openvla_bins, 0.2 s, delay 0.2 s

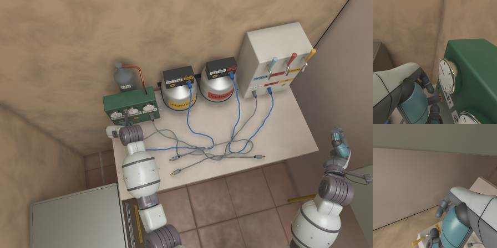R 577 10 946, -10 -99 12, 63 3 77, 17, tips 24 32 133, 25 85 136, 9 54 93. L -327 4 1261, 9 -25 96, 95 -28 -16, 17, tips 23 -32 133, 25 -85 135, 9 -54 90. Base. Camera 1243, 0 -37 -93

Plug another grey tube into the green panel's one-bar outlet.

128 128 128 128 128 128 36 128 128 128 128 128 128 128 128 128 128 131 128 130 127 127 30 129 126 128 128 131 128 127 128 129 128 128 128
